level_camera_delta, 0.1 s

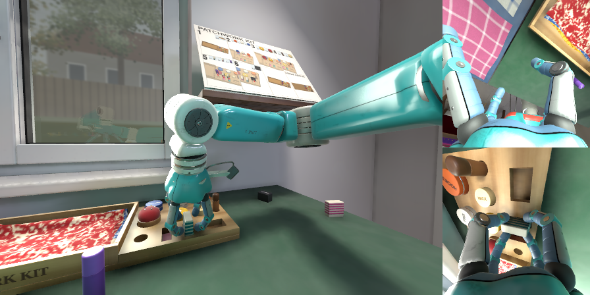R -69 162 303, -10 94 33, -43 26 -86, 36, tips 0 -24 123, 24 0 123, 0 25 123, -25 0 123. L -415 18 55, -1 100 0, -14 0 99, 67, tips 0 40 124, 96 0 109, 0 -40 123, -96 0 109. Base. Head -36 2. Camera 987, 0 4 100, 100 0 0

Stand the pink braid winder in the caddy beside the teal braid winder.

R500500500500500500508t500495500i504500500m500504500r496500500 L500500500500500500499t500500500i500500500m500500500r500500500
